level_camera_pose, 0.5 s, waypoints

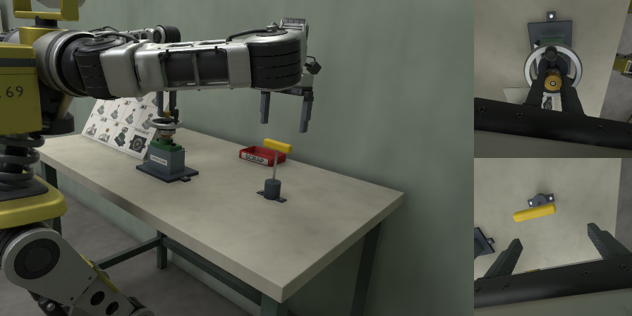R 124 174 868, 0 100 0, 75 0 -66, 104. L -194 202 1055, 0 100 0, -84 0 -54, 24. Base. Camera 388, 2 30 95, 100 -6 0
R531543467500600500575500434104 L451550514500600500416500446024 B500500500

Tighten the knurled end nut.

L452550514500600500413500549000
